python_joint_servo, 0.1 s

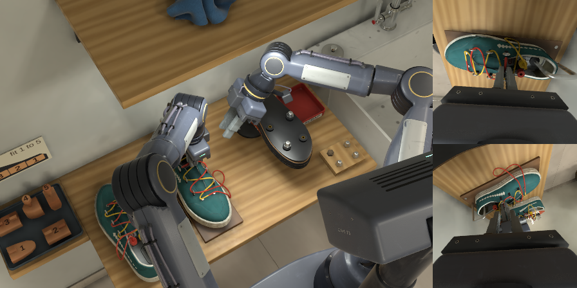R joints 40 61 74 88 -47 68 -34, 521 -97 1000, 0 57 -82, -95 26 18, 22. L joints -16 58 14 75 -35 61 -46, 534 -3 911, 0 0 -100, 100 0 0, 4. Torso joints 538. Base. Camera -103 317 2135, 45 -28 -85, -52 -86 1
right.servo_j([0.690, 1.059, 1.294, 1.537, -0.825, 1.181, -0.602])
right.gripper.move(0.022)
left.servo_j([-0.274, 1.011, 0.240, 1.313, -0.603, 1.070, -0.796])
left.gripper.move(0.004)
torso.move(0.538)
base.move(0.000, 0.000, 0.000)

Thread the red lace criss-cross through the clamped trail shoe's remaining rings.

right.servo_j([0.678, 1.019, 1.242, 1.540, -0.769, 1.146, -0.383])
left.servo_j([-0.261, 0.998, 0.239, 1.329, -0.604, 1.064, -0.805])
left.gripper.move(0.000)
